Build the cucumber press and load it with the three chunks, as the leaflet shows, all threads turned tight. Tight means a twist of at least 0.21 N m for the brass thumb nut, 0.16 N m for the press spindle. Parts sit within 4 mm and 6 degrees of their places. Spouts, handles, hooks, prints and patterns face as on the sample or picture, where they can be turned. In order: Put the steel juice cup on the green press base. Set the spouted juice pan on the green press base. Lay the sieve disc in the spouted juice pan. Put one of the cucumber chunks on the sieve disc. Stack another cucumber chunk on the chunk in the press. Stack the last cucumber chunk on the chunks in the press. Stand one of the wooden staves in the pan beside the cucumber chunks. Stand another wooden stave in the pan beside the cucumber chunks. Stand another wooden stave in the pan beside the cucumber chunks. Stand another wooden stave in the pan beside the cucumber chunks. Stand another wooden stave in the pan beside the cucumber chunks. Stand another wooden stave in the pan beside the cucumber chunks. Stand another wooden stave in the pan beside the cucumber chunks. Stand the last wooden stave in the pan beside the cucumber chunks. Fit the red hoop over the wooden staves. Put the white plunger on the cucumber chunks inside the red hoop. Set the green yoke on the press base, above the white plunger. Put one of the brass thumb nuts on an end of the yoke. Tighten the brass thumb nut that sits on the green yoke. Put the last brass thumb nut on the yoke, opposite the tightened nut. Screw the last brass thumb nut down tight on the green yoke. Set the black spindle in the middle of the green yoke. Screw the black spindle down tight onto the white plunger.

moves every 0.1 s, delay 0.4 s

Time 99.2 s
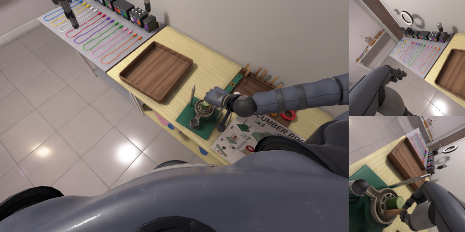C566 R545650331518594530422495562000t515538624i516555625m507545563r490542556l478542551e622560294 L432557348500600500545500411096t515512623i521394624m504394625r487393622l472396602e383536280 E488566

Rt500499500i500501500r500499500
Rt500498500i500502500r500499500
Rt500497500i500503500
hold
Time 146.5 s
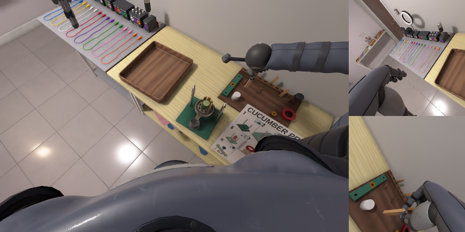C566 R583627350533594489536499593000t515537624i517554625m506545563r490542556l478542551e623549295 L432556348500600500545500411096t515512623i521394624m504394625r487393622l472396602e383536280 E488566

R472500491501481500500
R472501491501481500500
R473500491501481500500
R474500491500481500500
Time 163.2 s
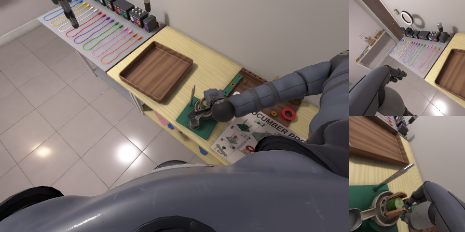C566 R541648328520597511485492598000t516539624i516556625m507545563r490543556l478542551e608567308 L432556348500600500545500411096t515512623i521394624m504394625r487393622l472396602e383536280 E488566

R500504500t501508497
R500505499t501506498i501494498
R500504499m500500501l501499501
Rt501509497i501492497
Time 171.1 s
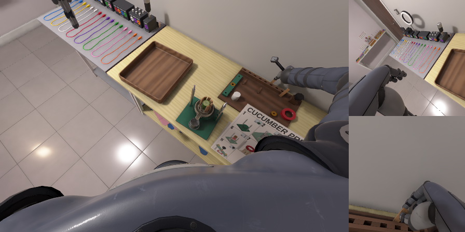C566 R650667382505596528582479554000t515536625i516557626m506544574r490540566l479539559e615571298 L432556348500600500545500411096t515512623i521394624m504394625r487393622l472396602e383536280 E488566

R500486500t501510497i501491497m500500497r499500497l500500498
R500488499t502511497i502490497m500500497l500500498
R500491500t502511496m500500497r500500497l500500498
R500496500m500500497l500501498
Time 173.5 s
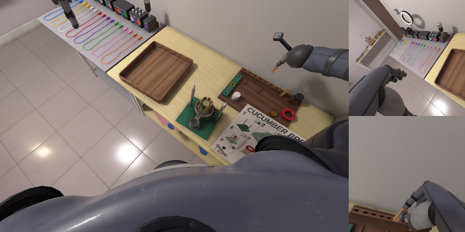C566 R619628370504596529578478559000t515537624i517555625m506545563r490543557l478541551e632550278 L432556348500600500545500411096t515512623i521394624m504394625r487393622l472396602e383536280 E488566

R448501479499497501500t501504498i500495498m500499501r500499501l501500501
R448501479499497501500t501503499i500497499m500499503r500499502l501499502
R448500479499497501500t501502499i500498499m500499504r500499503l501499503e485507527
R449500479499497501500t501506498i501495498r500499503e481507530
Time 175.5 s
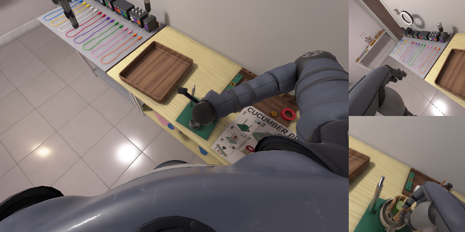C566 R535645327493597523567488573000t516537624i516555626m507544565r490542558l479541553e593575315 L432556348500600500545500411096t515512623i521394624m504394625r487393622l472396602e383536280 E488566

Rt501505498i501495498r500500501l501500501
Rt501504499i501496499m500499502r500499502l501499502
R500500499500497500500m500499502r500499503
R500500498500493500500t500508497i501492497r500500501
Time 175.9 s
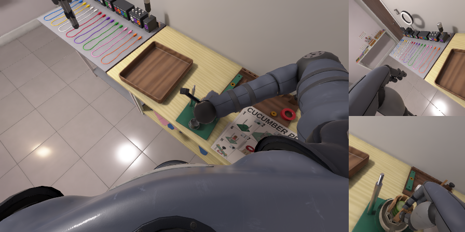C566 R536648329493597522567489573000t516537624i516555626m507545563r490543556l478541551e595575314 L432557348500600500545500411096t515512623i521394624m504394625r487393622l472396602e383536280 E488566

R500501498500493500500t500508498i501492497m499500500
R500503499t501506498i501494498m500500499l500501499
R500505499t501508498i501492498r500500499
R500506500t501509497m500500499
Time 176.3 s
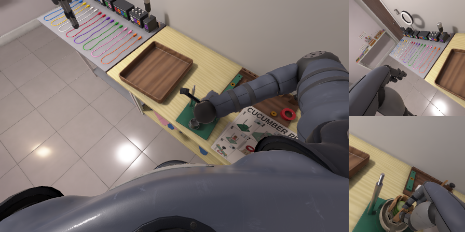C566 R536648329493597522566489574000t516537624i517555626m507544565r490542558l479541553e595575314 L432557348500600500545500411096t515512623i521394624m504394625r487393622l472396602e383536280 E488566

R500504500t501508498r499501498l500500499
Rt501506499i501494498r499500499
Rt501504499i501496498m500500501r500500501l501500501
Rt500504499i500497499m500500502r500499502l501499502
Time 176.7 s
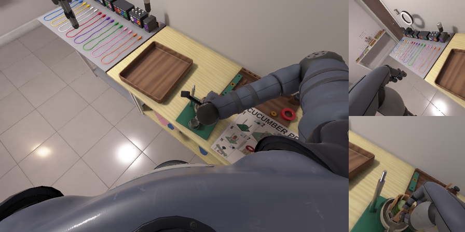C566 R536649329491597521561489578000t516537624i516555626m507544565r490542558l478541552e596575314 L432556348500600500545500411096t515512623i521394624m504394625r487393622l472396602e383536280 E488566

Rt500503499i500498499m500500503r500499503l501499503
R500501500t500502499m500499504r500499503l500499503
R500503500m500499504r500499503l500499503
R500504500i500498499r500499503
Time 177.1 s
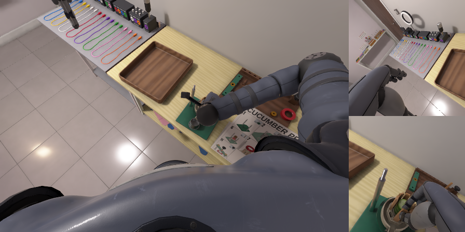C566 R536650329491597521561489578000t516537625i516555626m506544565r490542558l479541552e596575314 L432556348500600500545500411096t515512623i521394624m504394625r487393622l472396602e383536280 E488566

R500505500t501505499i501495499
R500504500t500503499i500498499r500501500
Rt500499500i500499500m500500499r500501499l500500499
Rt500498500i500502500
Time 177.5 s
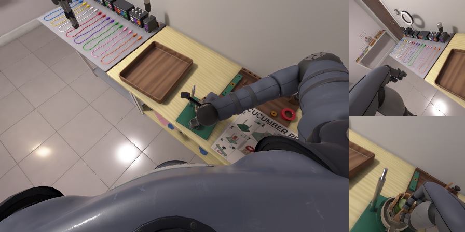C566 R536651329491597521561489578000t515536624i516555626m506543570r490541562l478540556e596576314 L432557348500600500545500411096t515512623i521394624m504394625r487393622l472396602e383536280 E488566

Rt500497500i500503500r500500499
Rt500496500i499504500
Rt500497500i499505500m500500501r500500501l500500501
Rt500499500m500500502r500500502l501500502
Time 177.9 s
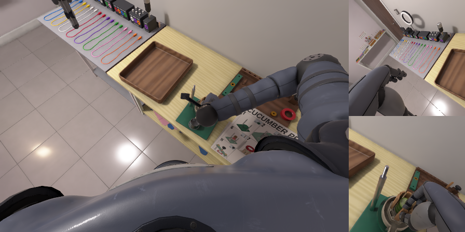C566 R536652329491597521561489578000t515536624i516556626m506543570r490541562l478539556e596576313 L432557348500600500545500411096t515512623i521394624m504394625r487393622l472396602e383536280 E488566

Ri500502500m500500502r500499503
Rm500500502r500499503l501500502
Rm500500502r500500502l500500502
Rm500500502r500500501
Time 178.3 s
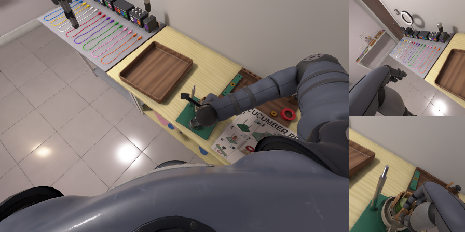C566 R536652329491597521561489578004t515532624i516559626m506543570r490541562l478539556e596576313 L432557348500600500545500411096t515512623i521394624m504394625r487393622l472396602e383536280 E488566

Rr500500501
hold
hold
hold
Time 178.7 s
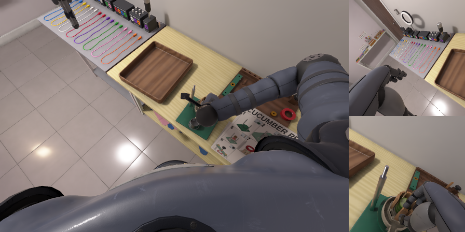C566 R536652329491597521561489578005t515532624i516561626m506543573r490540565l479539559e596576313 L432557348500600500545500411096t515512623i521394624m504394625r487393622l472396602e383536280 E488566

hold
hold
hold
hold
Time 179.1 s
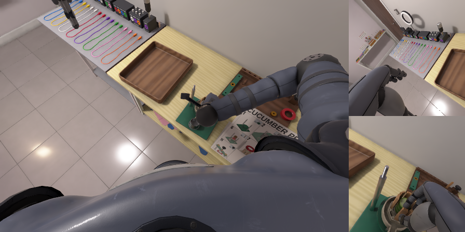C566 R536652329491597521561489578005t515532624i516561626m506543574r490540566l478539559e596576313 L432557348500600500545500411096t515512623i521394624m504394625r487393622l472396602e383536280 E488566

R500494500e500495503 L492500497
R501488500t500499500i500501500e502492503 L483500495
R501486502500499500500 L473500491
R503487506 L466499489
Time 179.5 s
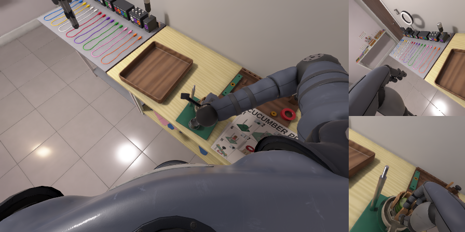C566 R536652329491597521561489578005t515532624i516561626m506543574r490540566l478539559e596576313 L432557348500600500545500411096t515512623i521394624m504394625r487393622l472396602e383536280 E488566

R508488516499498499500t500499500 L462499487
R514487526498496499500 L464500488
R519486536496495499500e523471492 L471500491e486501476
R523485541496494498500e522469491 L480500494
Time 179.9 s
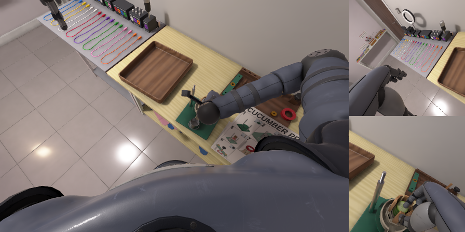C566 R537647329491597521561489579006t515532624i516562626m506543574r490540566l478539559e597573314 L424556346500600501545501411096t515512623i521394624m504394625r487393622l472396602e379537275 E488566

R524483544496494498500 L490499497
R524483545496494498500
R524483545496494498500 L500500500
R524483544497494497500
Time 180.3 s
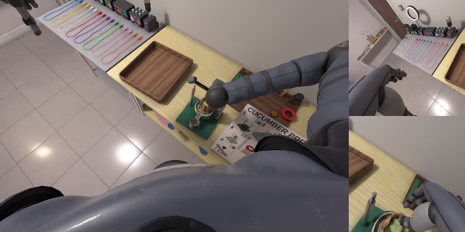C566 R543642342492598516556491582007t515531624i516562626m506543574r490540566l478539559e604565312 L410556342500600501545500411096t515512623i521394624m504394625r487393622l472396602e372539265 E488566

R524483544497494497500e506484496
R523483544497494497500e504485498
R523483544496494498500e500487501
R523483544496494498500
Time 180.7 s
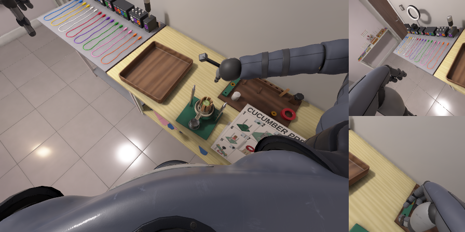C566 R555634362494599509547495588007t515531624i516562626m506543574r490540566l478539559e613553307 L409556341500600501545500411096t515512623i521394624m504394625r487393622l472396602e370539262 E488566

R521484540497494497500 L500500500
R518487534498495497500
R513491525499496498500
R508494516
